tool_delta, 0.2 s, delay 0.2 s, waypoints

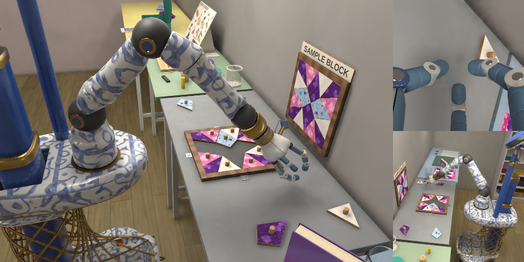R 322 600 711, 72 68 -13, 18 -36 -91, 26, tips 0 -21 146, 18 11 146, -18 11 147. Base. Camera 685, 1 55 84, 100 -2 0

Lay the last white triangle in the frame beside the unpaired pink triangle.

R517565551499500500499t500500500i499499500m501500500
